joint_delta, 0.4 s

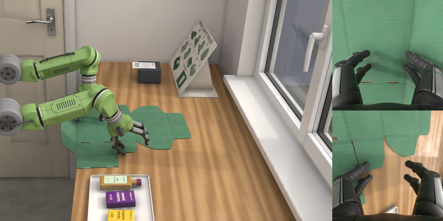R joints -16 35 31 38 30 -86 37, 751 13 41, 48 22 -85, 87 0 49, 79, tips 19 -48 146, 18 48 147, -18 48 146, -18 -47 147. L joints 10 2 77 25 60 -132 48, 566 235 25, 3 -19 -98, -99 -11 0, 80, tips 18 48 146, 18 -48 147, -18 -48 146, -18 48 147. Torso joints 608. Base. Camera 730 -1438 954, 8 88 -47, 100 -5 7

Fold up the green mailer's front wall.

R488462527525499484519501t500500501i500500500m500500500r500498500 L504446531532500507494501t500500500i500500500m500501500r500500499 B500500500
